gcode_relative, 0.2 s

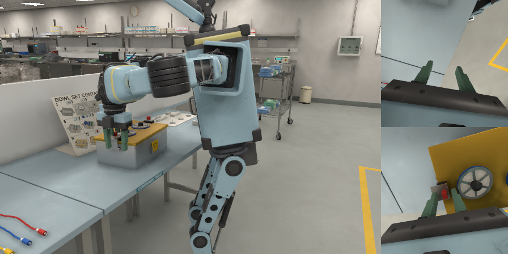R 414 123 161, 0 0 -100, -38 -92 0, 34. L 361 320 167, 0 0 -100, -92 39 0, 56. Base. Camera 128 1250 510, -2 -96 -28, -100 2 1

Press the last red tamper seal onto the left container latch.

G4 P0
